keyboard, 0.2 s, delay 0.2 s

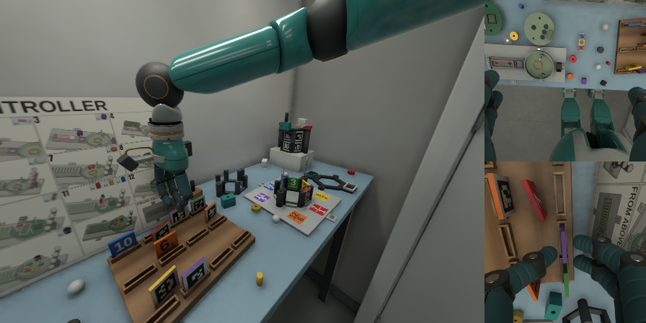R -149 214 307, -6 100 4, -76 -7 65, 15, tips 0 -17 145, 12 16 147, -12 16 146. L -312 -34 40, 0 100 0, 74 0 67, 126, tips 0 75 145, 12 -74 147, -12 -74 147. Base. Head -42 21. Camera 288, 0 36 93, 100 0 0

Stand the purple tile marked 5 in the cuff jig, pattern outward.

R> f3
